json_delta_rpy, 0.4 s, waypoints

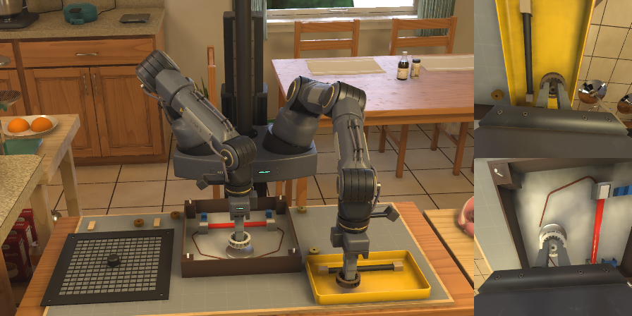R 546 -17 828, 0 0 -100, -100 -6 0, 15. L 686 234 815, 0 0 -100, 100 6 0, 15. Base. Camera 1688 1 1592, -90 -2 -44, -1 100 -2

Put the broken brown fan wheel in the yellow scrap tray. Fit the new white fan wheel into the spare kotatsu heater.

{"right": {"position": {"x": 0.0, "y": -0.2, "z": -9.8}, "grip": 0.10}, "left": {"position": {"x": 0.7, "y": -0.5, "z": -8.6}, "rotation": {"roll": 0.0, "pitch": -0.1, "yaw": 0.0}, "grip": 0.10}}
